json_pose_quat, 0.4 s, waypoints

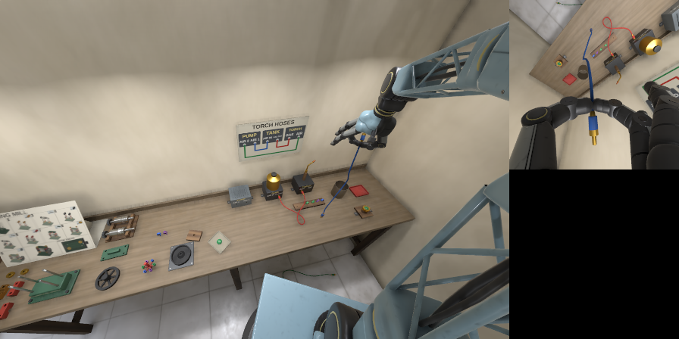R 691 -45 1384, 30 -2 -95, 26 96 6, 0, tips 0 -14 158, 30 95 176, 0 7 162, -30 94 177. Base. Head 15 45. Camera 19 225 1814, 68 19 -71, 27 -96 0
{"arm": {"position": [0.691, -0.045, 1.384], "rotation": [0.151, 0.135, 0.979, 0.011], "gripper": 0.000, "thumb": [0.000, -0.014, 0.158], "index": [0.030, 0.095, 0.176], "middle": [0.000, 0.007, 0.162], "ring": [-0.030, 0.094, 0.177]}, "base": [0.000, 0.000, 0.000], "head": [0.268, 0.784]}

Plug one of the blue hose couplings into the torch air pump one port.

{"arm": {"position": [0.691, -0.044, 1.385], "rotation": [0.148, 0.138, 0.979, 0.009], "thumb": [0.000, -0.002, 0.151], "index": [0.030, 0.094, 0.176], "middle": [0.000, -0.014, 0.147]}, "base": [0.000, 0.000, 0.002]}
